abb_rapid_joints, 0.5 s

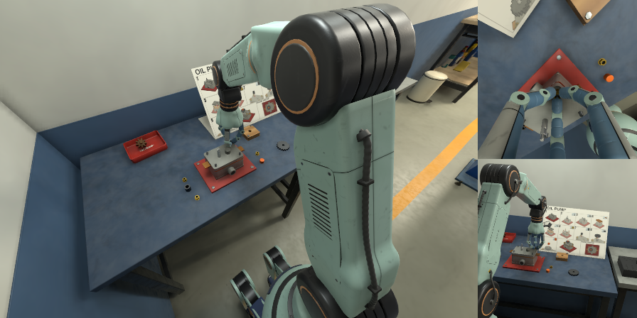R joints 9 14 93 3 61 154, 474 -72 93, 0 1 -100, -96 -27 -1, 7, tips 0 -11 146, 10 6 145, -10 5 145. Torso joints 157. Camera 47 168 554, 55 -36 -76, -55 -84 0
MoveAbsJ [9.2,14.1,93.1,2.8,61.5,153.9], vmax, fine, tool0;
g_MoveTo 6.6;
Set_thumb [0.0,-11.4,145.5];
Set_index [9.8,5.9,144.9];
Set_middle [-9.9,5.1,144.5];
Set_torso [157.0];

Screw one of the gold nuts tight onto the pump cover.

MoveAbsJ [9.0,13.3,91.3,2.2,64.3,110.6], vmax, fine, tool0;
g_MoveTo 15.7;
Set_thumb [0.0,-16.7,146.3];
Set_index [14.0,7.9,145.8];
Set_middle [-13.0,7.9,145.3];
